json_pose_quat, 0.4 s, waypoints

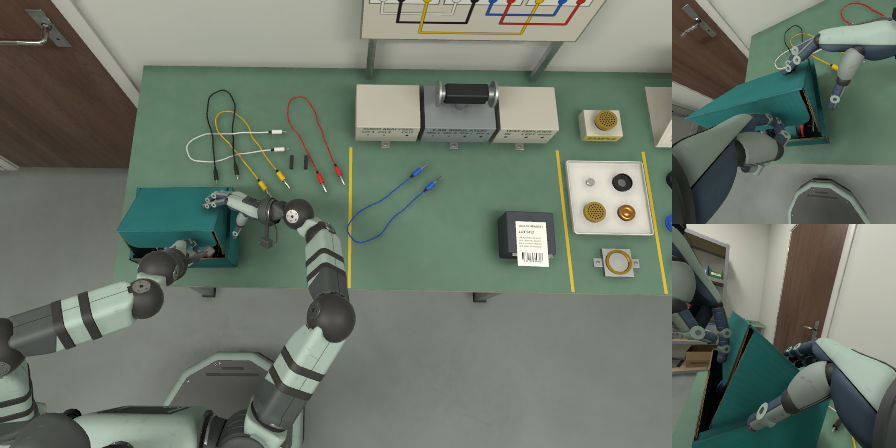R 547 -108 160, -30 71 -64, 67 63 39, 81, tips 12 -11 103, 17 89 104, 3 89 105, -10 90 102. L 436 -77 186, -19 -36 -91, -76 -54 37, 0, tips 28 -65 79, 24 -91 102, 5 -34 54, -8 -32 49. Base. Camera 230 -389 1260, 27 1 -96, 1 -100 0
{"right": {"position": [0.547, -0.108, 0.160], "rotation": [0.279, -0.286, -0.859, -0.320], "gripper": 0.081, "thumb": [0.012, -0.011, 0.103], "index": [0.017, 0.089, 0.104], "middle": [0.003, 0.089, 0.105], "ring": [-0.010, 0.090, 0.102]}, "left": {"position": [0.436, -0.077, 0.186], "rotation": [0.206, 0.878, -0.433, -0.005], "gripper": 0.000, "thumb": [0.028, -0.065, 0.079], "index": [0.024, -0.091, 0.102], "middle": [0.005, -0.034, 0.054], "ring": [-0.008, -0.032, 0.049]}, "base": [0.000, 0.000, 0.000]}

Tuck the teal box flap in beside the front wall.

{"right": {"position": [0.542, -0.107, 0.154], "rotation": [0.276, -0.283, -0.861, -0.318], "thumb": [0.013, -0.011, 0.103], "index": [0.018, 0.088, 0.105], "middle": [0.004, 0.088, 0.106], "ring": [-0.011, 0.090, 0.103]}, "left": {"position": [0.433, -0.078, 0.173], "rotation": [0.205, 0.880, -0.428, -0.010], "thumb": [0.027, -0.067, 0.080], "index": [0.024, -0.093, 0.101], "middle": [0.004, -0.033, 0.054]}, "base": [0.000, 0.001, 0.000]}
